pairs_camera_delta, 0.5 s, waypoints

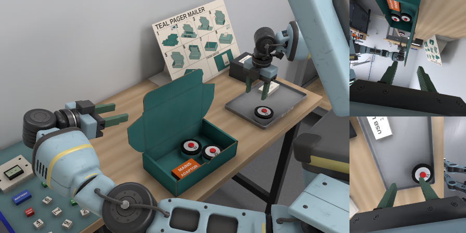R 298 -87 1295, 0 79 62, 71 43 -55, 57. L -153 -10 933, 73 -18 65, -65 -46 61, 50. Base. Camera 824, 1 -79 -62

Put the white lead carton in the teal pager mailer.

R: position x=+70 y=-62 z=+112 rotation rx=+0.1 ry=-1.9 rz=-1.8 | L: position x=+0 y=+0 z=+0
